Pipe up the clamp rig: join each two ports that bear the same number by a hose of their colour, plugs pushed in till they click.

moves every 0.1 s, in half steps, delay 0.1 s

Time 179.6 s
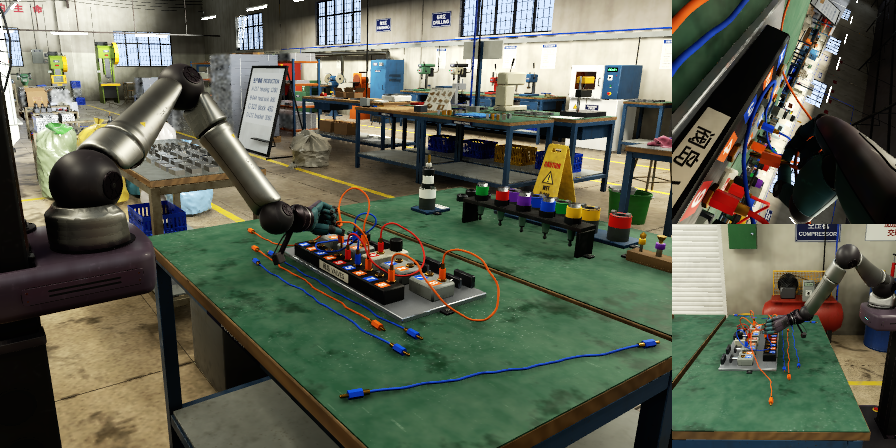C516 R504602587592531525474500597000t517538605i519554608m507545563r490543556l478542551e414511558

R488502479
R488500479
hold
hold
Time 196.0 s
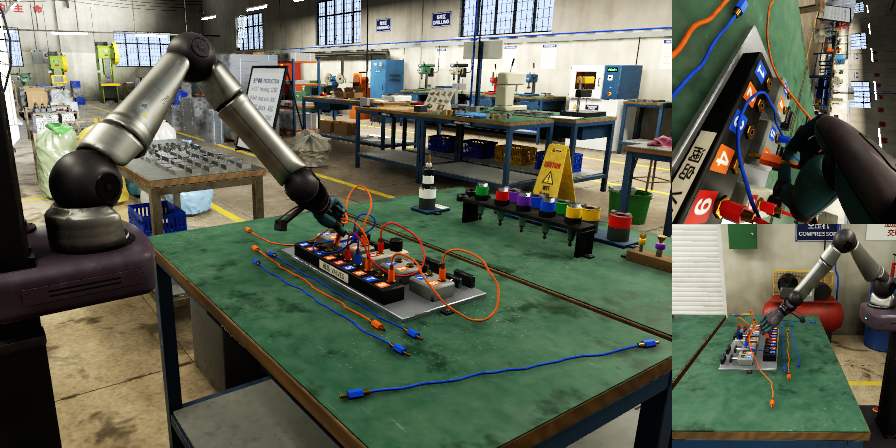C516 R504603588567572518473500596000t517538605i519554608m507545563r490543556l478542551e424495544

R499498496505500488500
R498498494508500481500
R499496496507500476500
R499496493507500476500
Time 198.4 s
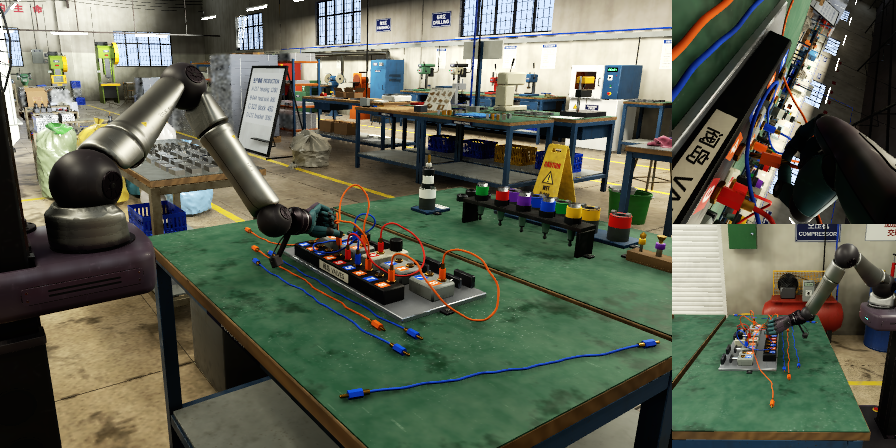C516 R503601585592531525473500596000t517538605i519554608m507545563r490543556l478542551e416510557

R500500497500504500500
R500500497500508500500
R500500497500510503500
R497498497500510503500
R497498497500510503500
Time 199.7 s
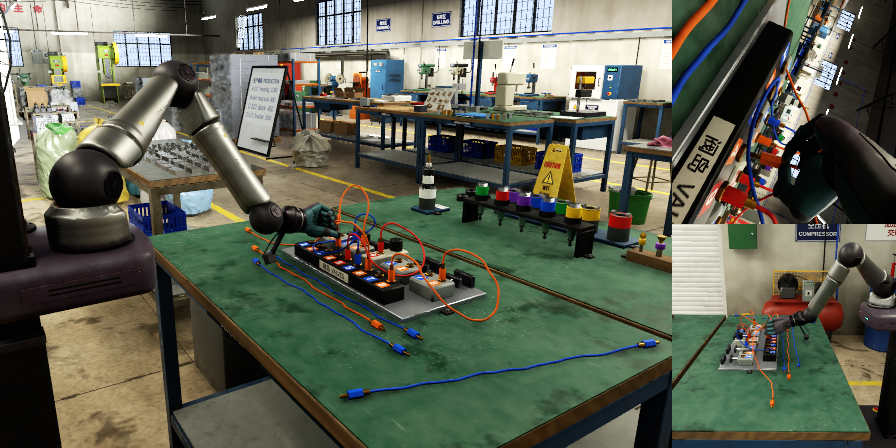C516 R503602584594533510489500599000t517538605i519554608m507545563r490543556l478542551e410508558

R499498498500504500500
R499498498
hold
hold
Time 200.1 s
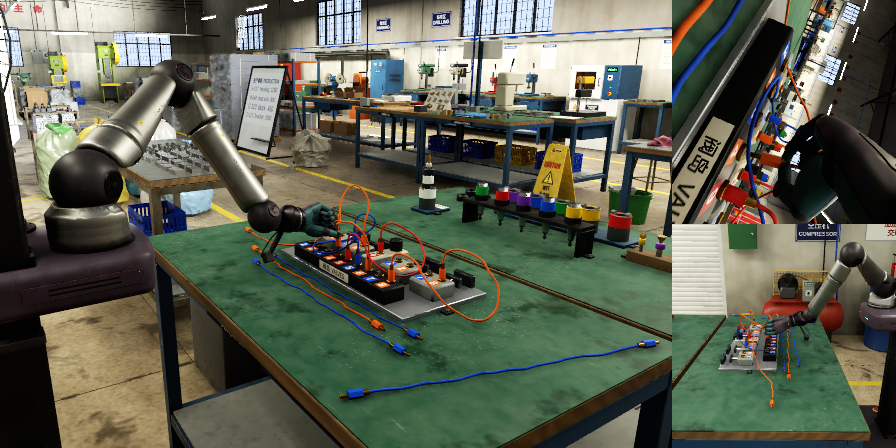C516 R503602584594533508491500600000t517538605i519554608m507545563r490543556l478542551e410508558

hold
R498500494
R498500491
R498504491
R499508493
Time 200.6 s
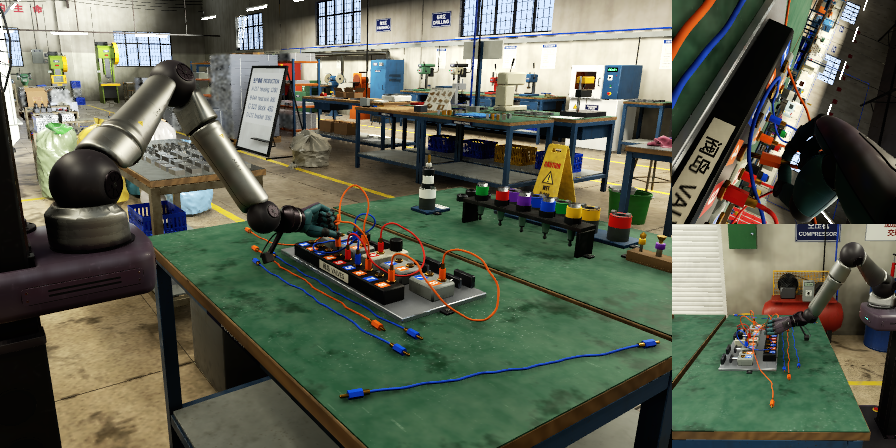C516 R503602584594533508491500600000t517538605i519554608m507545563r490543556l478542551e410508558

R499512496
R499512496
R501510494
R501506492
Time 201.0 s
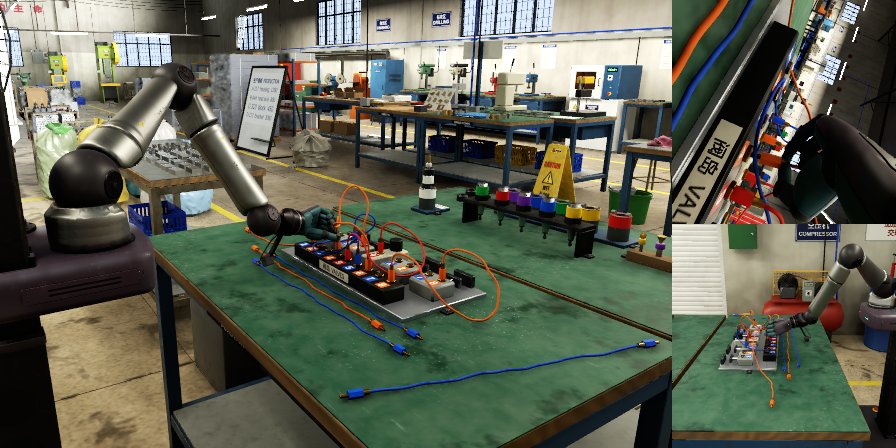C516 R502604583594533508491500600000t517538605i519554608m507545563r490543556l478542551e410510559

R500504490500500503500
R500506487
R500506487
R501508486
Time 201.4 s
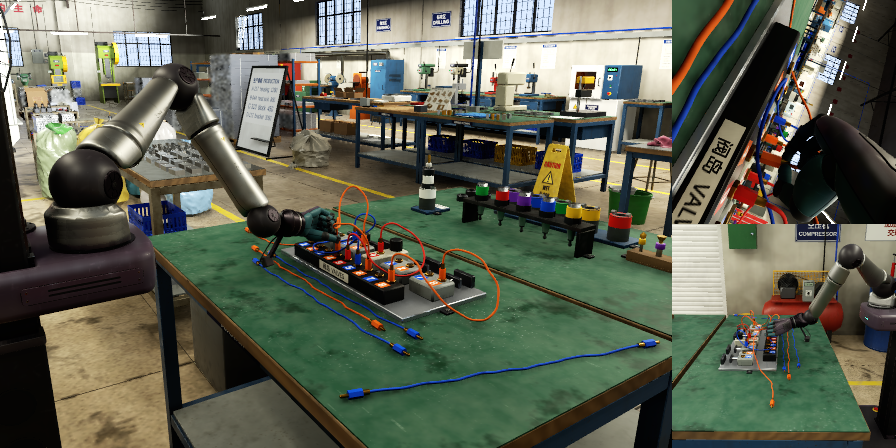C516 R502604583594534508491500600000t517539605i519555608m507545563r490543556l478542551e411510559

R500506487498500501500
hold
hold
hold
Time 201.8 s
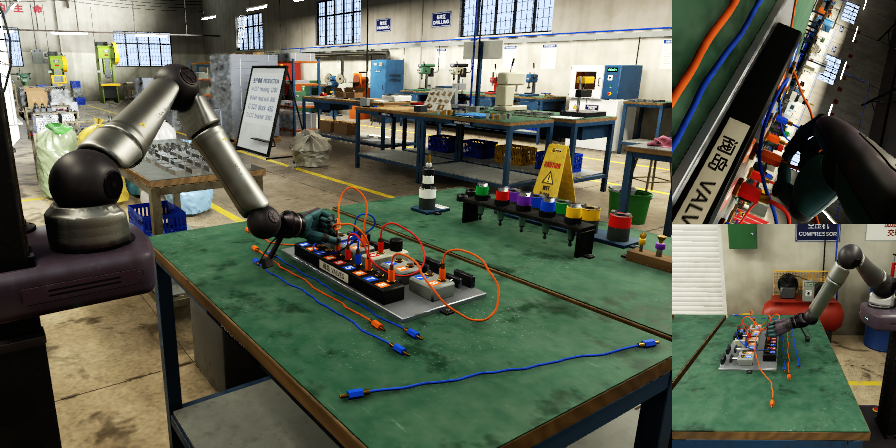C516 R502605582594534508491500600000t518538605i519555608m507545563r490543556l478542551e412510559

R501504494
R501508494
R498510494
R496512493
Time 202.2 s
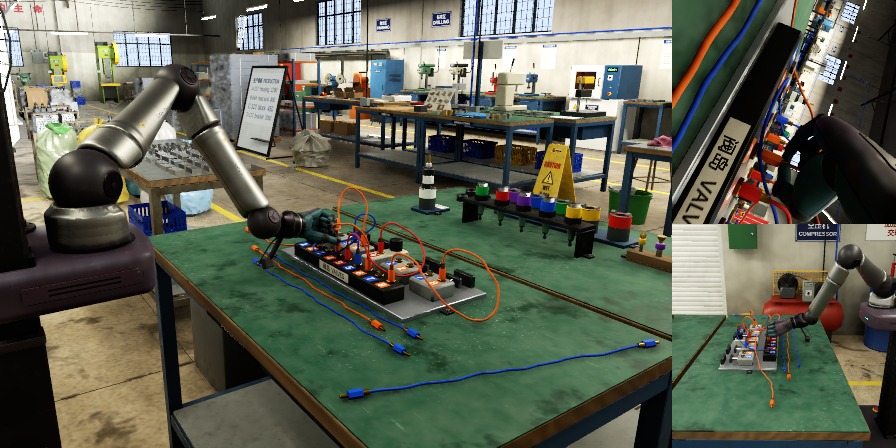C516 R503605582594534508491500600000t518539605i519555608m507545563r490543556l478542551e412511559

R499514493
R502514493
R503514495
hold
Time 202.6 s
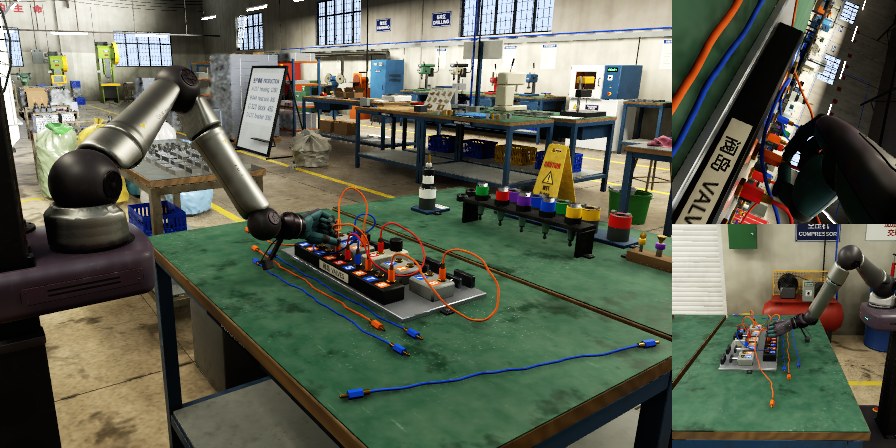C516 R503606582594534509491499600000t518539605i519555608m507545563r490543556l478542551e412511559

hold
R499512493
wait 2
R496510493
R496508493t504524483i506475480
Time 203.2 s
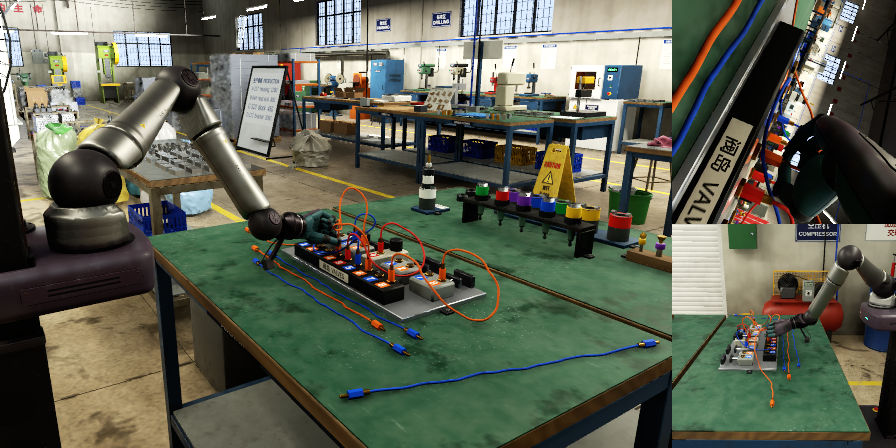C516 R503606582594534509491499600000t517539605i519555608m507545563r490543556l478542551e412511559

R495510491
R497516490
R497520490
R498526488
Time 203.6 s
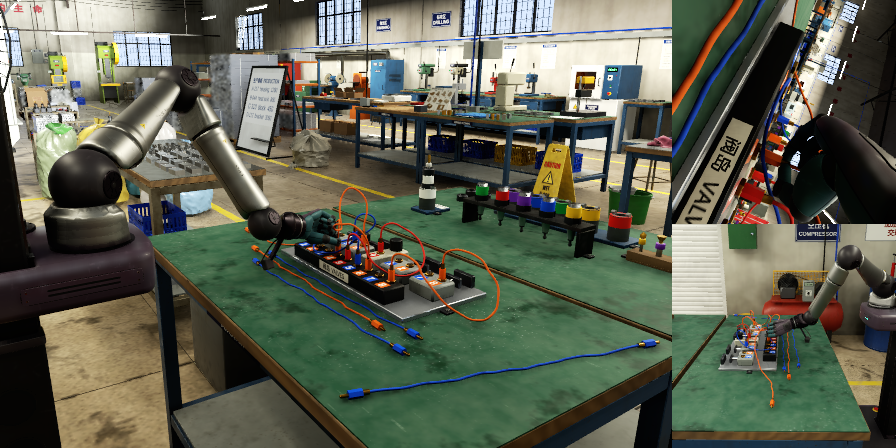C516 R503606582594534509491499600000t517539605i519555608m507545563r490543556l478542551e412511559

R495528488
R495524488
R495526488
R498526488
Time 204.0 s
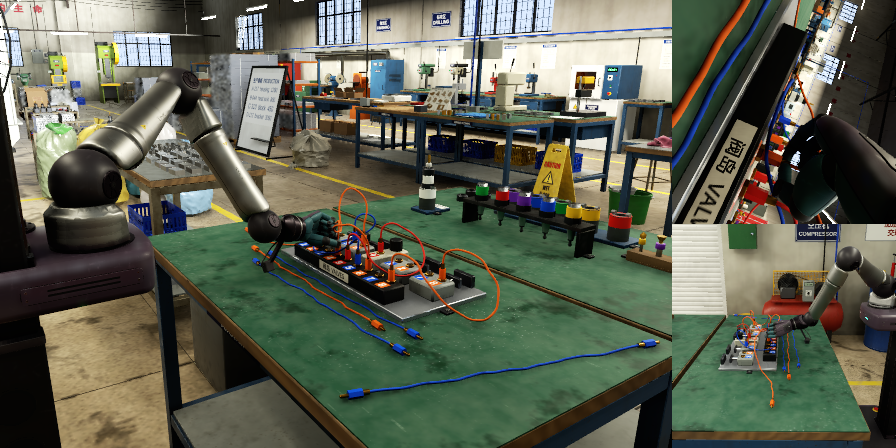C516 R503607582594533509491499600000t517539605i519555608m507545563r490543556l478542551e413513560

R500528490
R501528492
hold
hold
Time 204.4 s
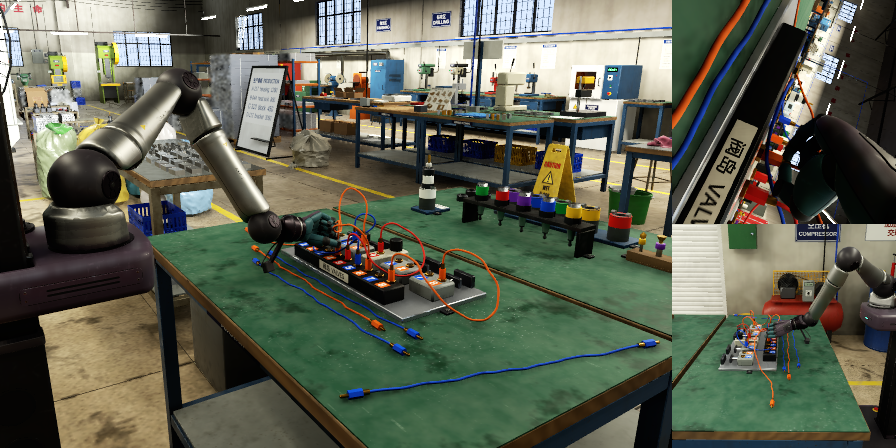C516 R503607582594533509491498600000t517539605i519555608m507545563r490543556l478542551e413513560

hold
R498520494t504521486i506476483m500500501r500499501l500500501
R496512495t502510495i502488492m500499505r500498504l501499503
R497506497t501496501i500503499m500501507r500498507l501498507
R497500500t500491503i498509500m500499509r500498508l500498505
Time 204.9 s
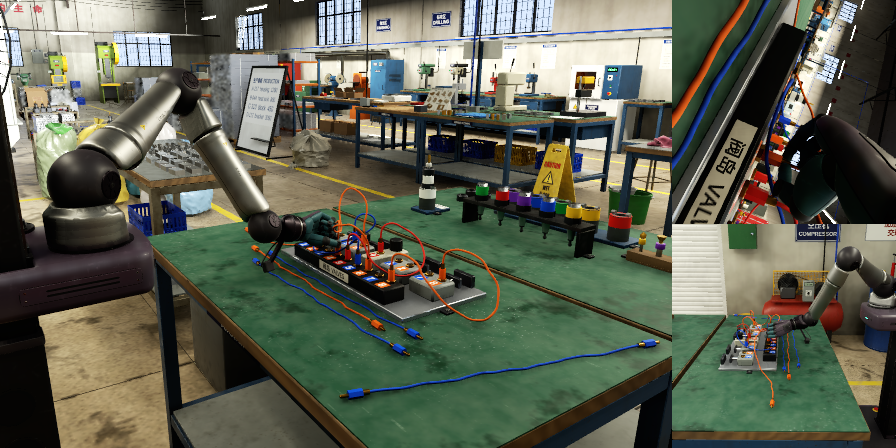C516 R503607582594534509491499600000t518539605i520556608m507544566r490542558l478541553e413512559

R497500500t499490503i497509500m500499507
Rt500491503i498508501r500499503l500500502
Rt500497499i499503500r500500502
Rt500501499i500499500l501500502
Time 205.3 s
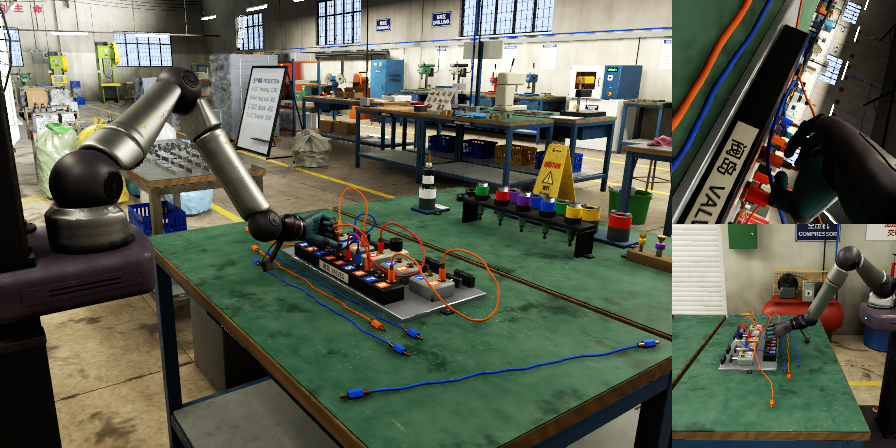C516 R503607582594534508491500600012t517528608i517566608m507544574r490540565l478539558e412512559

hold
hold
R482492497
R464484494
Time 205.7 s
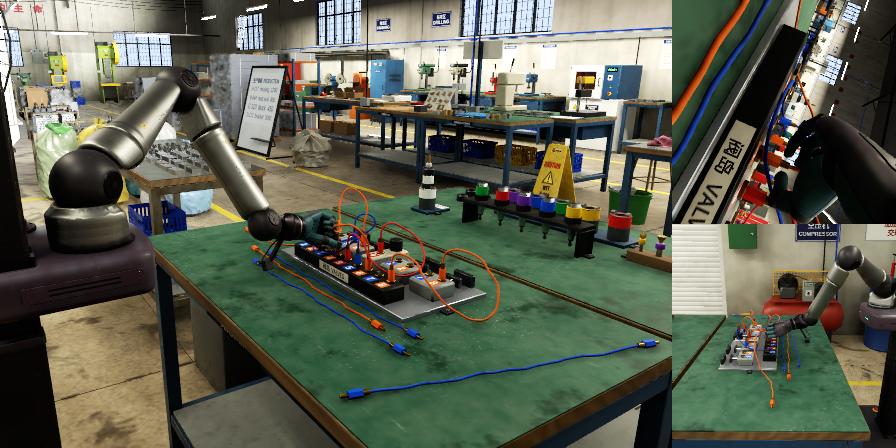C516 R502607582594534508491500600009t517530607i518564608m507544574r490540566l479539559e412511559

R447472492
R437462492501502502500
R425448500501504504500
R415438510500508510500
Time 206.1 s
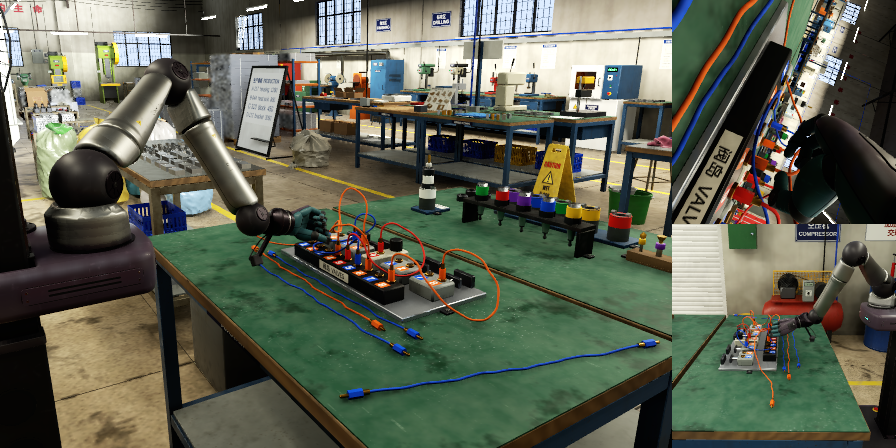C516 R493602582593535508492500600009t517530607i518564608m507544574r490540566l479539559e405505557

R416446530499514521500
R425462551500522531500
R437482565500526538500
R446494573501528543500
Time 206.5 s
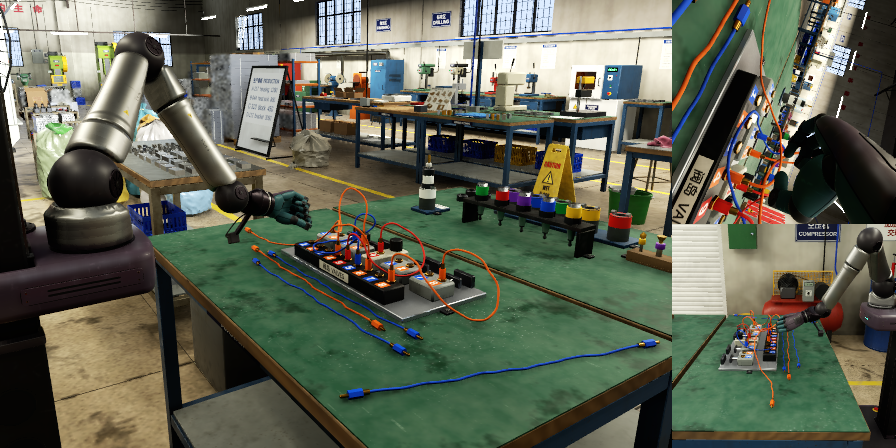C516 R483595586590544501499500600009t517530607i518564608m507544574r490540566l479539559e396495552

R450500575504530543500
R451502576504530543500
R451504576506530542500
R451504576509528542500
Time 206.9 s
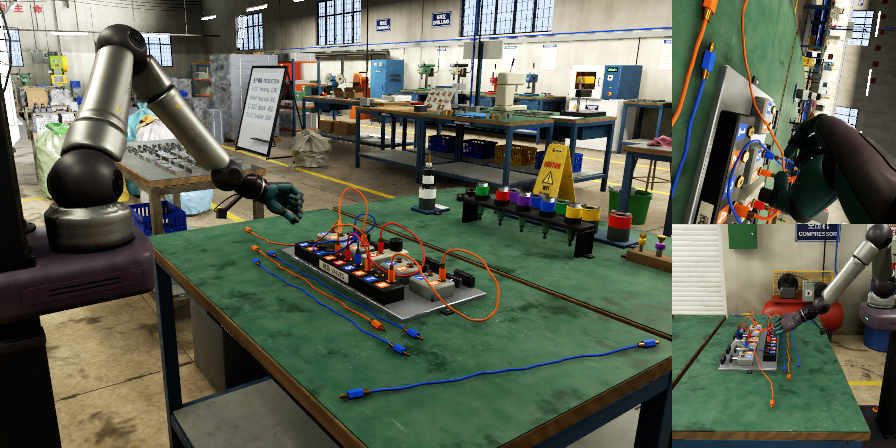C516 R474596599575565487518500598009t517530607i518564608m507544574r490540566l479539559e385492549

R452504578510528541500
R452502578513528541500
R452502578513528541500
R451500579514528540500
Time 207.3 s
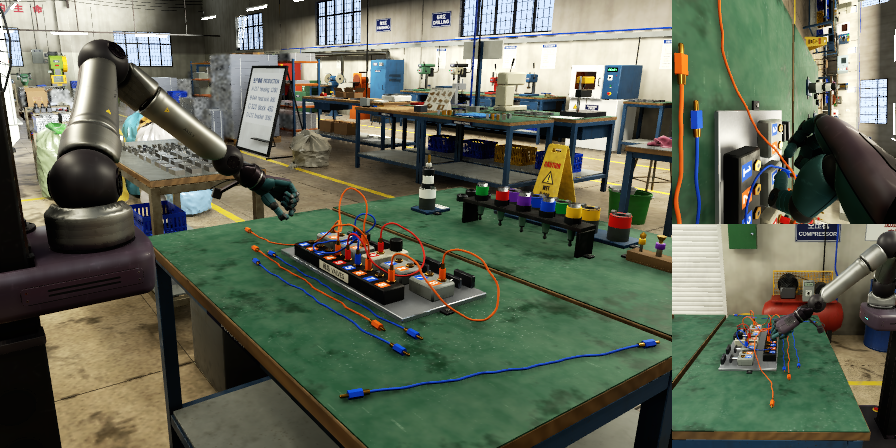C516 R467598611556581481533500594009t517530607i518564608m507544574r490540566l479539559e372502554

R451502576516528539500
R453502575519530539500
R454504574520530538500
R454504574520530538500
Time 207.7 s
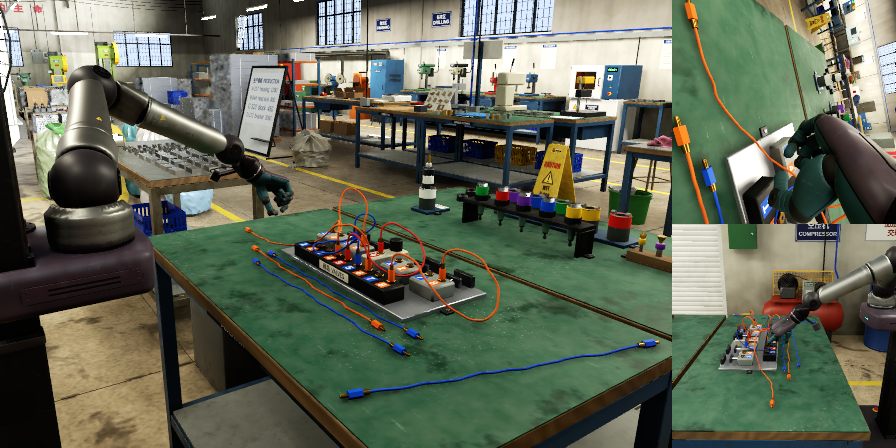C516 R459599623535592481547500588009t517530607i518564608m507544574r490540566l479539559e366513559

R454504574522528536500
R456504572523528535500
R456506572525530534500
R456512572527530533500
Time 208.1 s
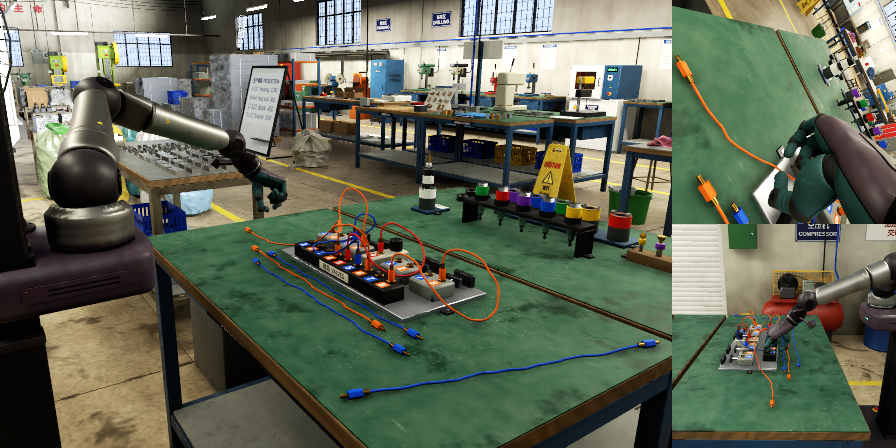C516 R451600635515598489561500580009t517530607i518564608m507544574r490540566l479539559e368518561

R454516574528530531500
R453522572528530531500
R454526574530530530500e506544513
R453530572531528529500e504548515
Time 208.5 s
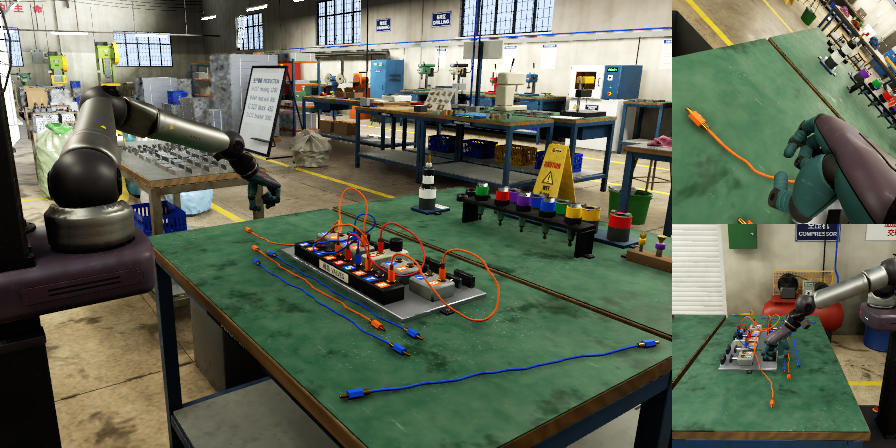C516 R443604648497600503573500569009t517530607i518564608m507544574r490540566l479539559e369524564

R453532572533528527500
R453534572534528526500
R453540572536530525500
R456548570535528523500
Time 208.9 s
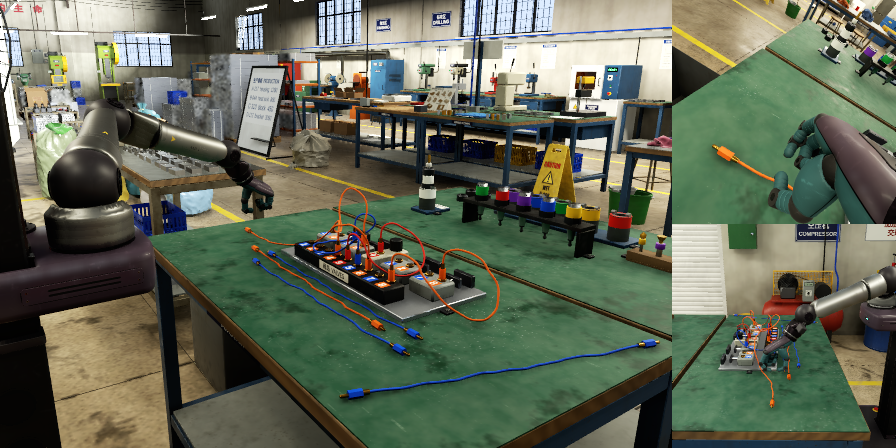C516 R436609660485597521582500557009t517530607i518564608m507544574r490540566l479539559e369531566

R465560555528524518500
R476566537520516512500
R487552519
hold
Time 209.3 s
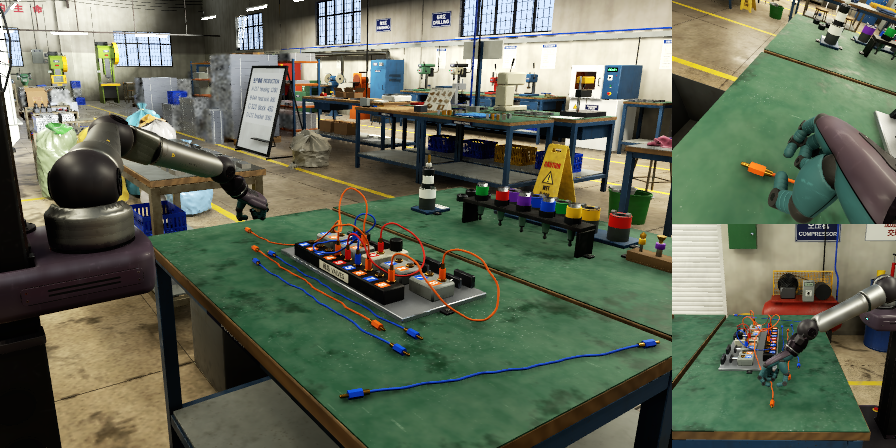C516 R431618668481592535588500548009t517530607i518564608m507544574r490540566l479539559e370540567

R497510500
hold
hold
hold
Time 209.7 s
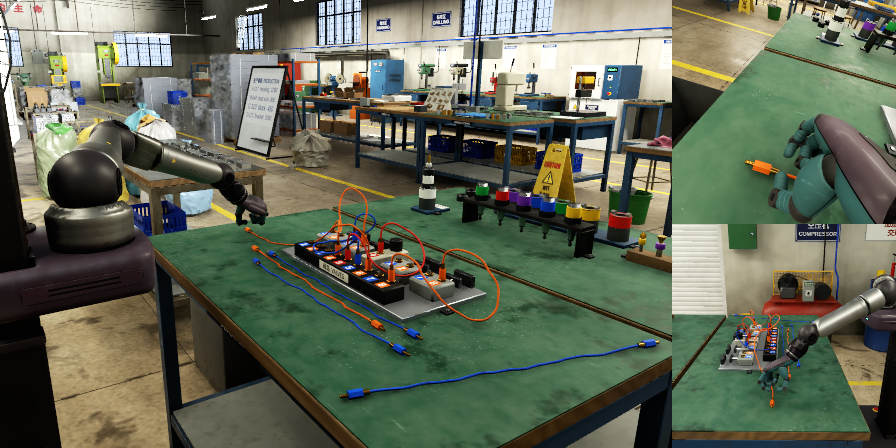C516 R431620669481591536588500547009t517530607i518564608m507544574r490540566l479539559e370541567

R498514504500496500500e508520504
R498526510500492500500e518526506
R497538513500490500500e524532507
R499536511500490500500e525526505
R498534507e521528506
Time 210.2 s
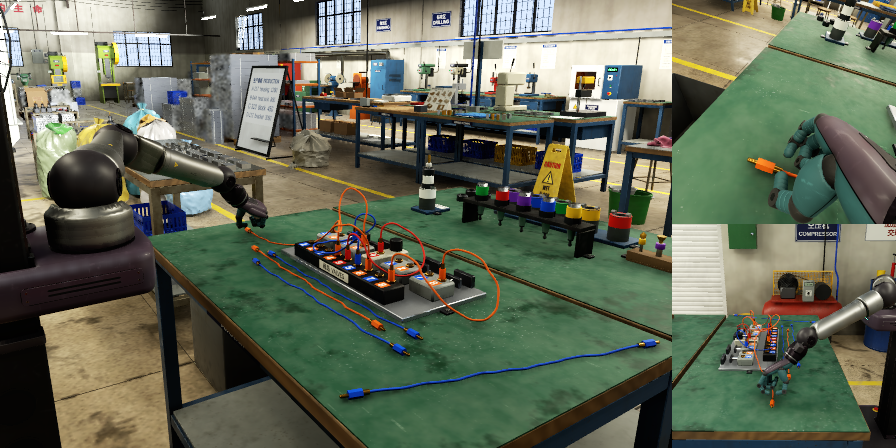C516 R431624670480591535586500550009t517530607i518564608m507544574r490540566l479539559e373545568

R500528503e514524504
R497520500e507518502
Re503512500
hold
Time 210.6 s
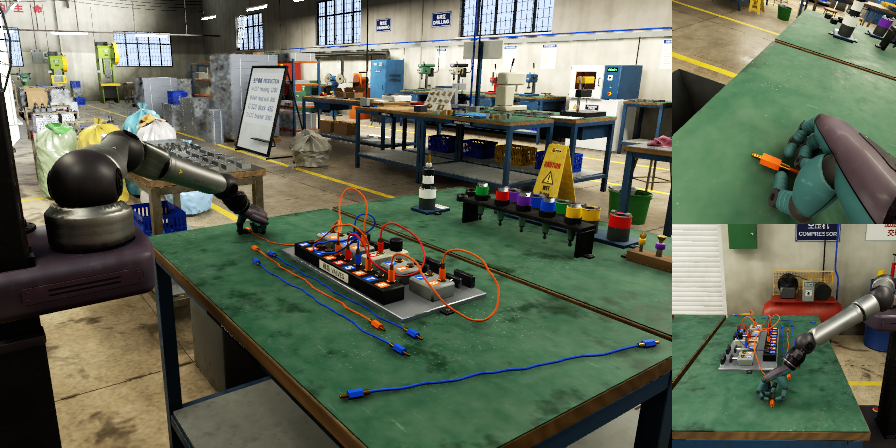C516 R430629671479591534585500552009t517530607i518564608m507544574r490540566l479539559e375547568

hold
Rt500499500
R500500497
Rt500504500i501495500
hold
Ri501495500
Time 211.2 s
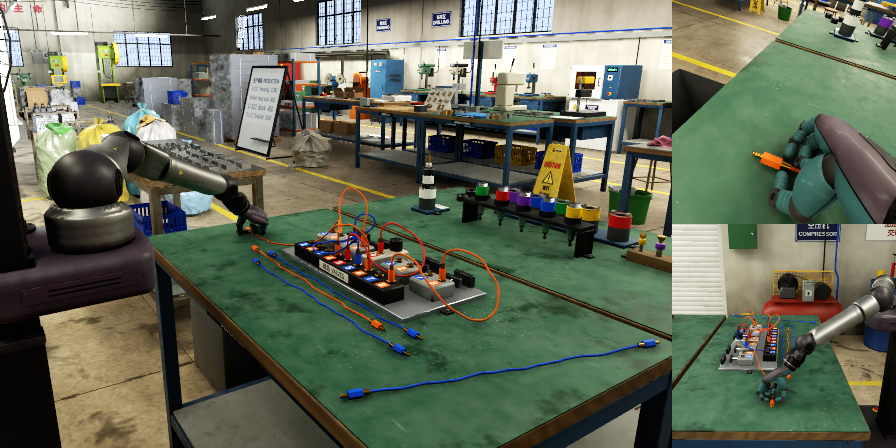C516 R430629671479591534585500552006t518532606i518562608m507544574r490540566l479539559e375547568

Ri500495500
Rt499502500i500495500
Ri500495500
Rt500499500i500499500
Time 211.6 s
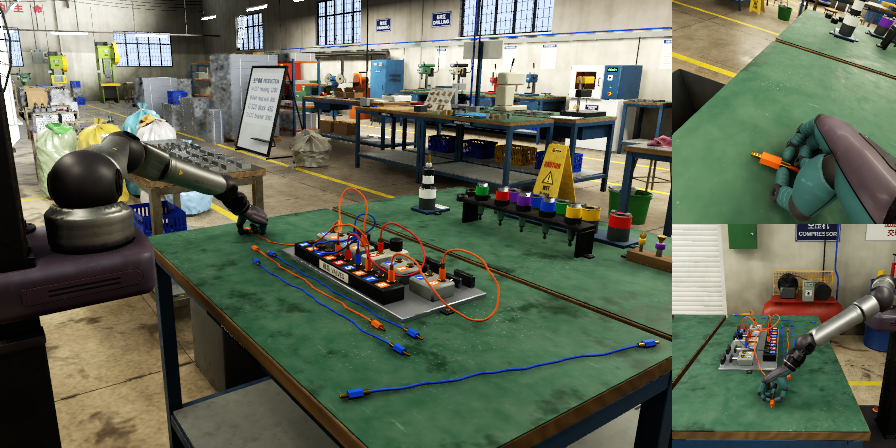C516 R430629671479591534585500552001t518534606i518557608m507544574r490540566l479539559e375547568

Rt500501498i500498498m500500499r500500498l500500499
Rt500502498m500500497r500500497l500500497
Rt500504499i500497499l501500497
Rt500502500i500498500m500500497r500500497
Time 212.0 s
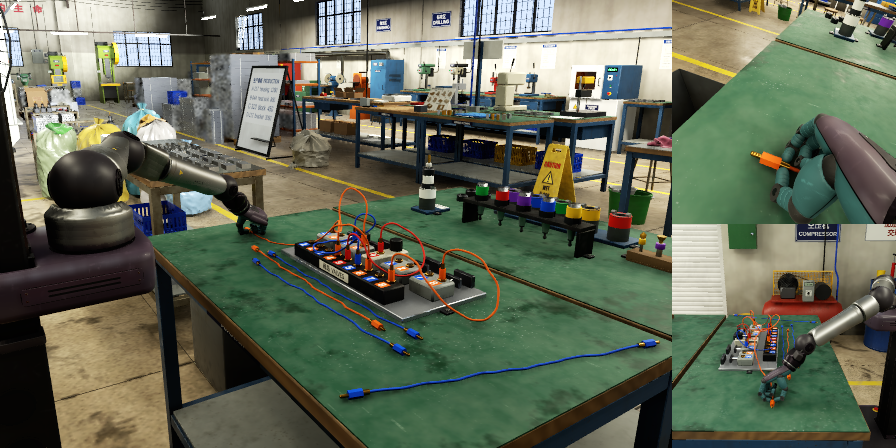C516 R430629671479591534585500552000t518534605i519556607m507544573r490540565l478539558e375548568

Rm500500497r500500497l501501498
Rt500503499i501496499m500500497
Rt500504498m500500497r500500497l500501498
Rm500500497l500500498
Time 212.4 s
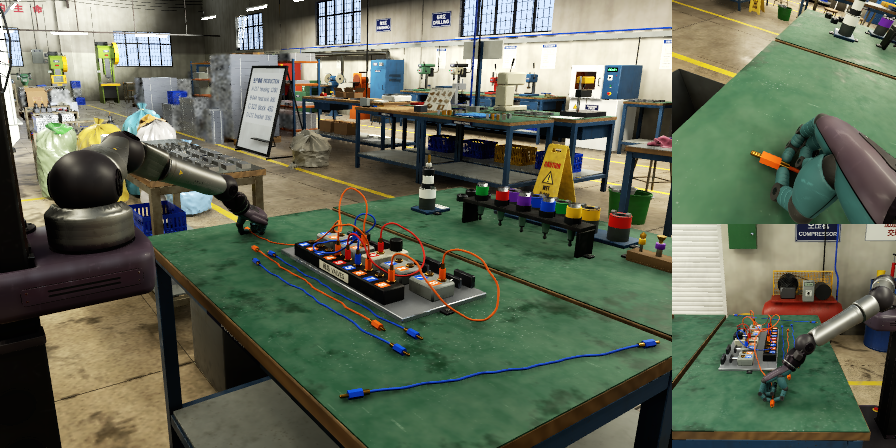C516 R430629671479591534585500552000t518534606i519555608m507544568r490540561l479540555e375547568

Rm500500497r500501498l500501498
Ri500496498m500501498r500501498
R499492498
R500486497
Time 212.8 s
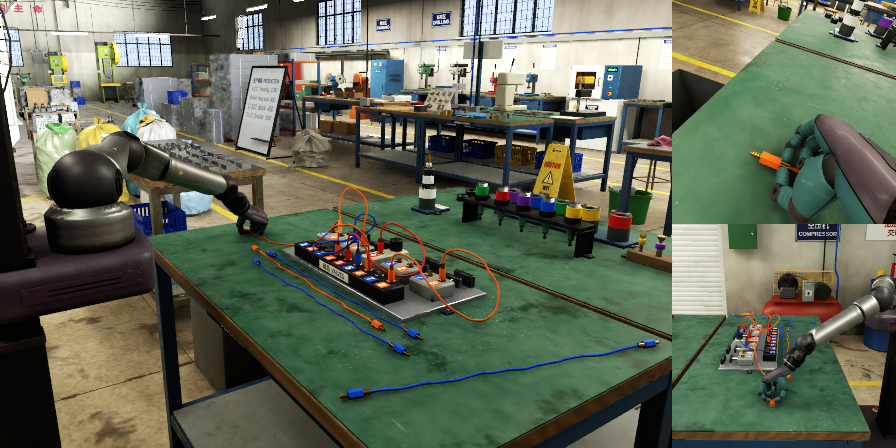C516 R430629671479591534585500552000t518535606i519555608m507544565r490541558l479541553e375547568

R500478497m500500499r500501499
R500474497t500503499i500498499m499500500
R497472497m500499501r500501501l500499501
R497474497m500499502r500500502
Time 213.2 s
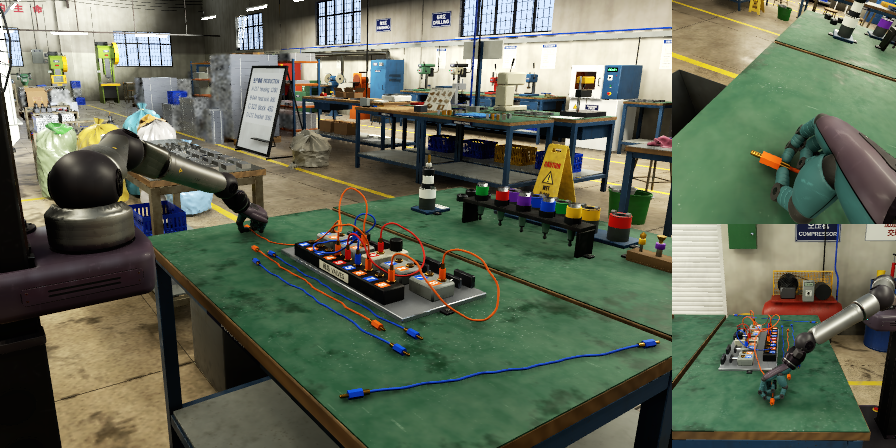C516 R431627671479591534585500552000t518535606i519555608m507545565r490542558l479541552e374546568

R500480497m500500503l500499502
R500488497m500500502
hold
hold
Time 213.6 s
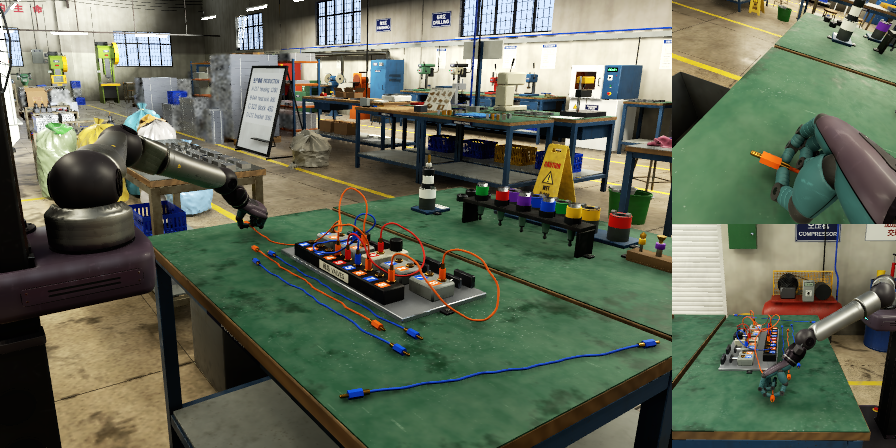C516 R430624671479591534585500552000t518535606i519555608m507544567r490542560l478540554e374544568

R505484493496492495500i501497498m500500501r500500501
R510470490487486490500t501507497i501493497
R517454486479478484500t501511494i502490494m500500499r500500499l500501499
R520444486472474479500t501512493i502489493m500500497r499501497l500501498e510486500
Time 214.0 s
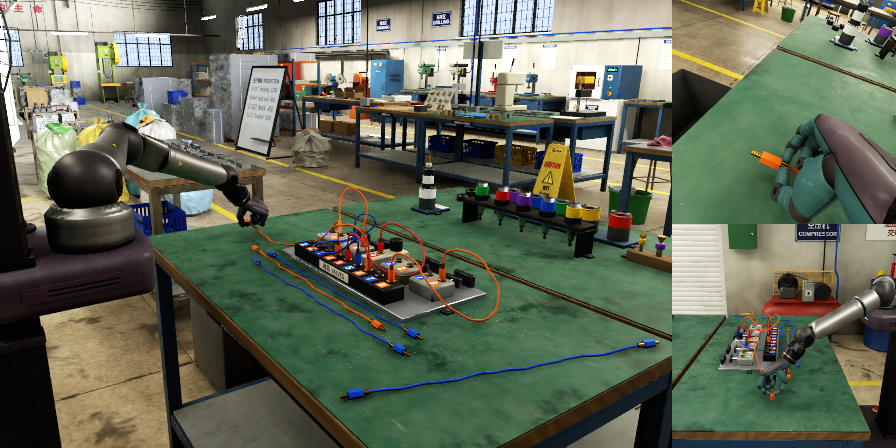C516 R432621670481594529582500557000t518535606i519554607m507544568r490542560l478540554e375542568

R523440484470470476500t501513493i502489494
R524438483470468473500m500500497r500501498l500501498
R524436483472468472500t502512494m500501498r500501498
R523434481472468472500m500501498
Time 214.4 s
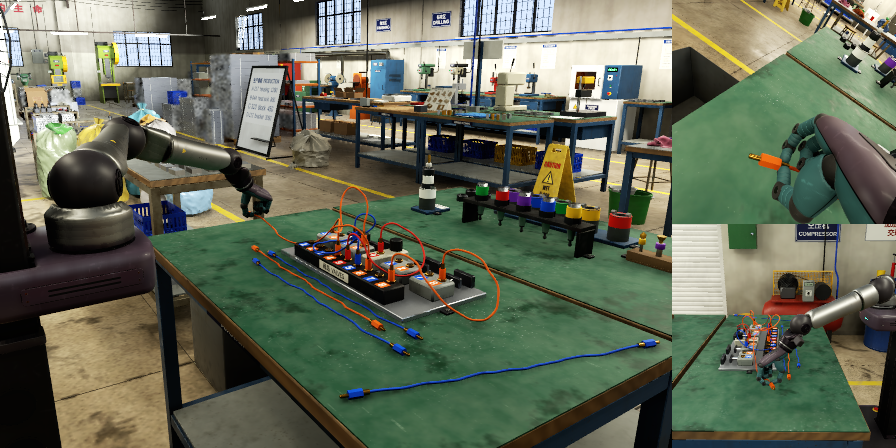C516 R435613668489599513573499568000t517536606i521553607m507544564r490543557l478542552e376539568

R522434482472468469500
R523434481473468467500
R523436481475468466500
R523436481476468465500
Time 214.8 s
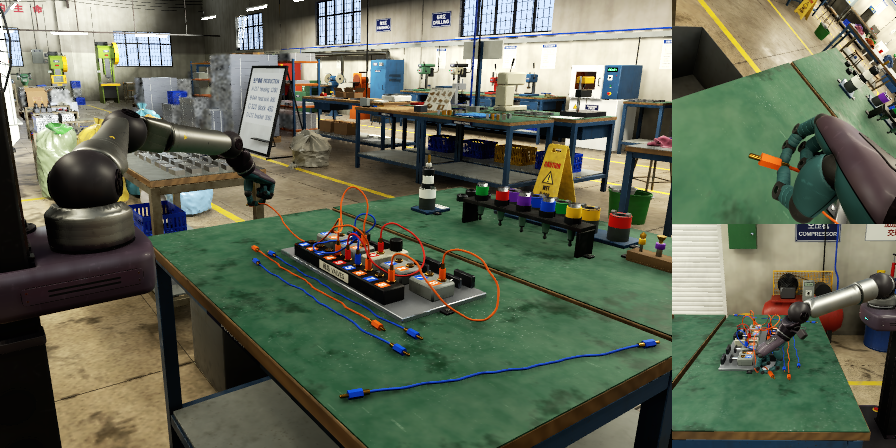C516 R440602665507600496559500581000t517536606i521554608m507545563r490543556l478542551e377534568

R522436482479468465500
R522436482481468464500e483488495
R522436482482470463500e479486494
R523436481484470461500e476484493
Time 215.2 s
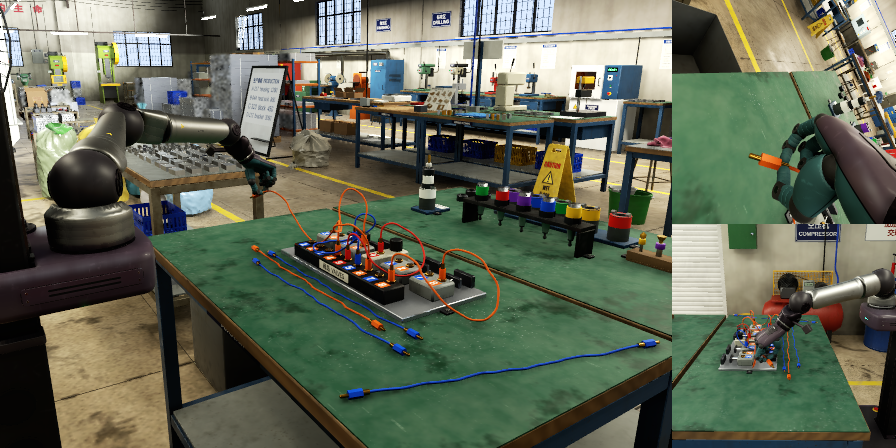C516 R444593662527596488544499590000t517536606i521554608m507545563r490543556l478542551e375531567

R528440477484468461500t504512494l501500499e476478489
R534446472486468460500
R546454465488468460500
R560460456490468459500
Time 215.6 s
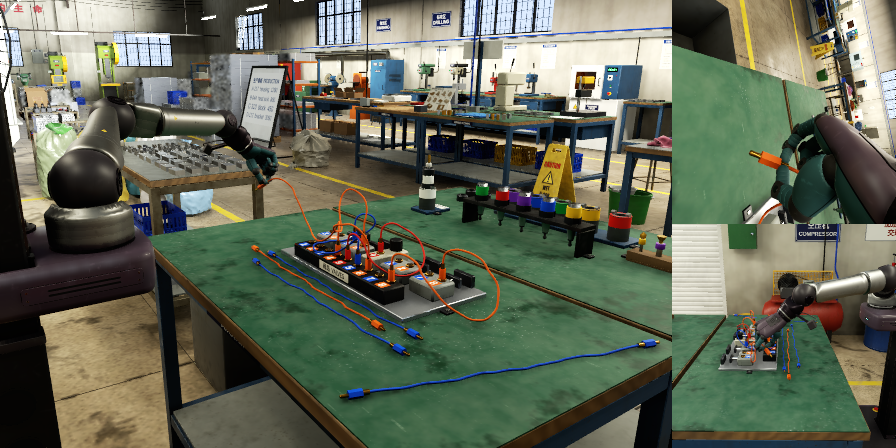C516 R449585659545588486530499595000t518537606i521554608m507545563r490543556l478542551e372528566

R577474445491468458500t501512494i501488493
R592482435494470458500
R602490429494470458500
R608496424497470458500
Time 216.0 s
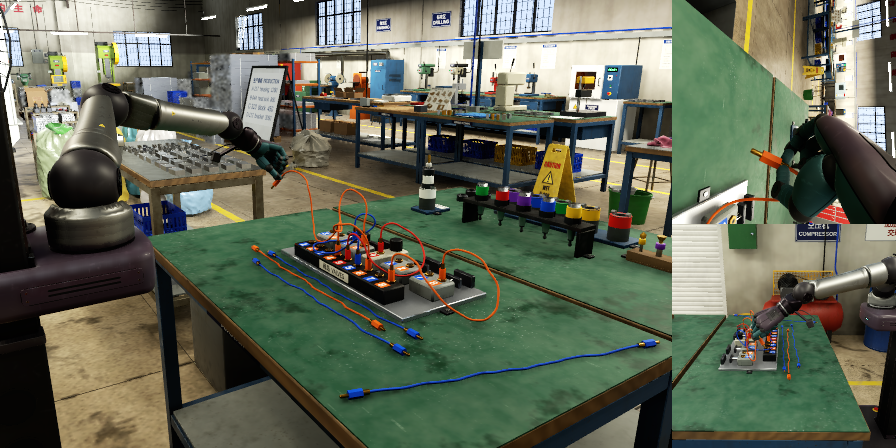C516 R464580650567574493511499599000t518537606i519554608m507545563r490543556l478542551e371518562

R609498421497470458500
R606498421500470459500
R603494424501468458500
R601490428504468458500
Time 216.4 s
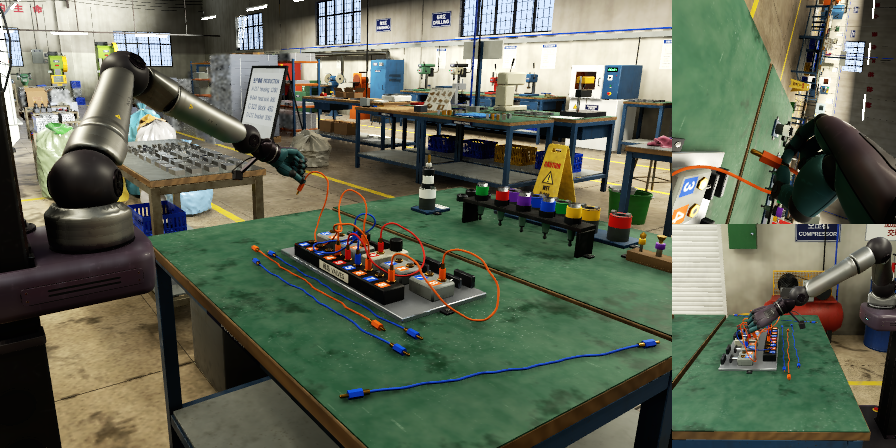C516 R482580638582558504495500600000t518537606i519554608m507545563r490543556l478542551e393499555

R599498432507466458500
R597512439510466461500
R584550452509472470500t502514493i503487492
R570584469506480479500t502516491i504485490
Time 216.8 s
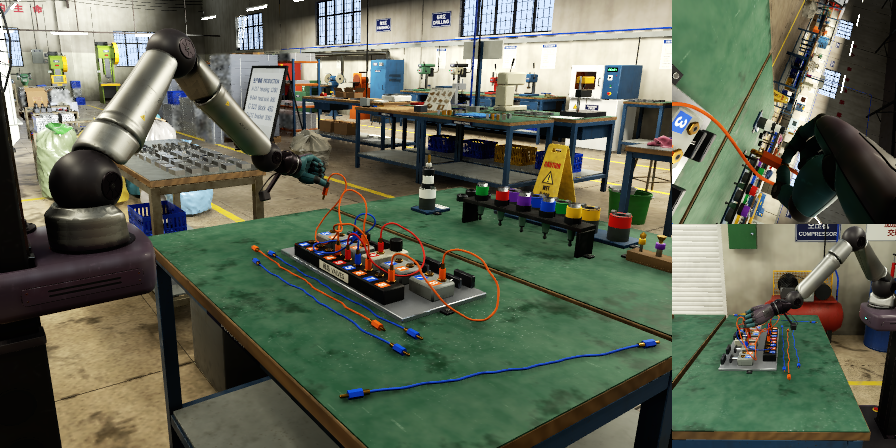C516 R498581629590539520479500598000t518537606i519554608m507545563r490543556l478542551e419494546

R547596485
R532588495t501512493i502488492m500501499r500500499
R517564499
R510544500
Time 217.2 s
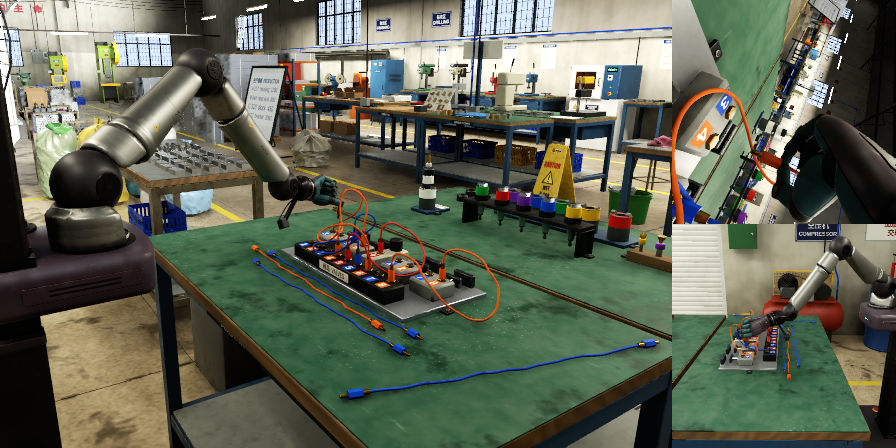C516 R504595628591534525474499597000t517537606i520554608m507545562r490543556l478542551e428505549

R506530498i501488492
R506524498
R503518497
hold
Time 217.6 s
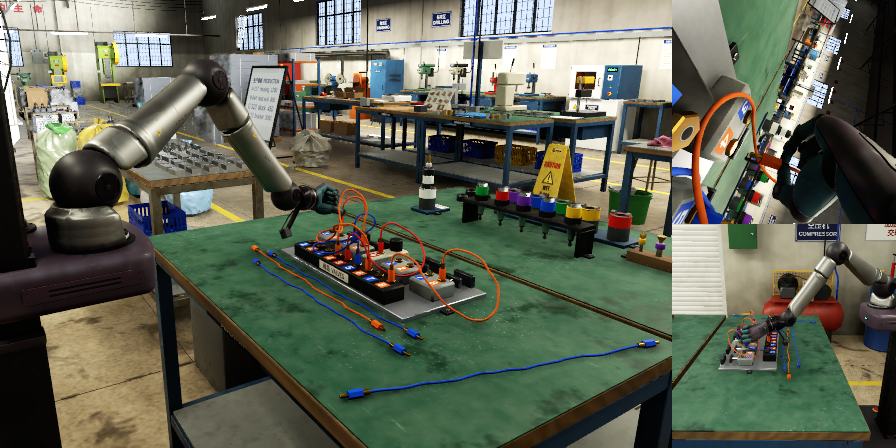C516 R505600628591534525474499597000t517537606i520554608m507546562r490543555l478542550e429509551

hold
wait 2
R502506499
R504514499499500498500
R504520499
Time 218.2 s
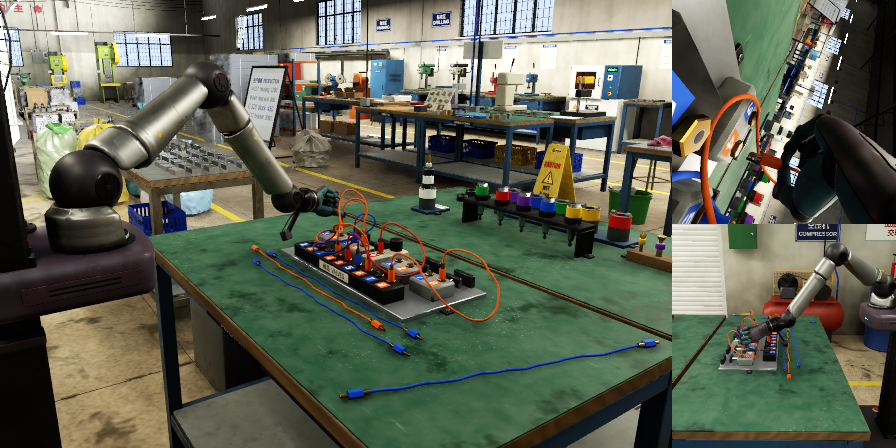C516 R505601628591534525474499597000t517537606i520554608m507546562r490543555l478542550e430510551

R504518499
R502514499
R500510497498500501500
R498508494498500507500
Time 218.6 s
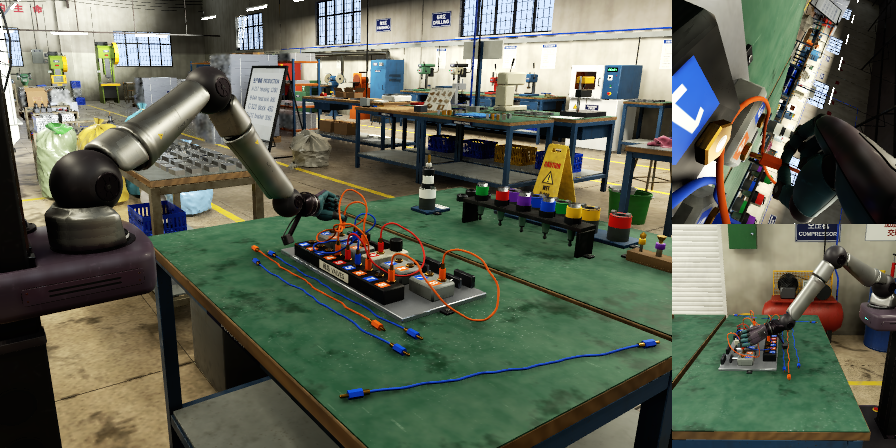C516 R506604629591534524474500597000t517537606i520554608m507546562r490543555l478542550e430512552

R496504493496500514500
R495502491495500519500
R495504488493500523500t503513493i502487492m500499501
R494504487493500523500t503516491i503484490
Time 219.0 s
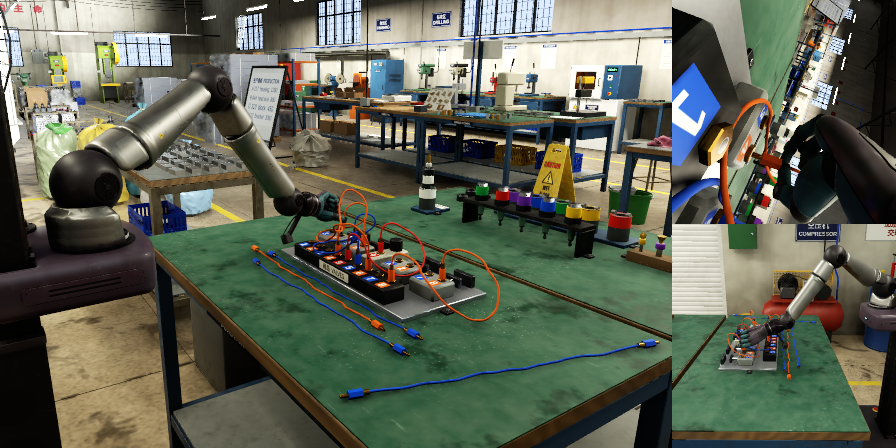C516 R506605628588540524474500597000t516537606i519554608m507546562r490543555l478542550e432510550

R493506485492500525500t503518489i503482488
R491506486492498525500t504521486i505480485
R493506485493500524500t504523484i505478483
R493508488494500518500t505525481i506476480
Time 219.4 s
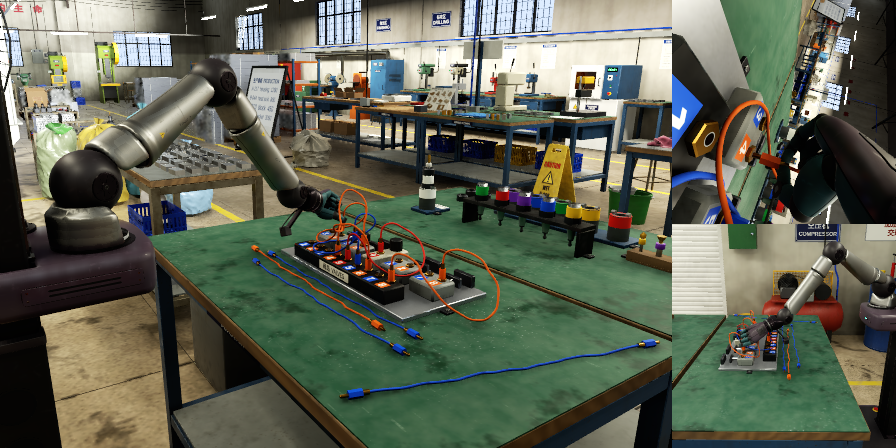C516 R505605627583552522474500596000t517537606i519554609m507545563r490543555l478542550e436507545

hold
R494508492
hold
hold
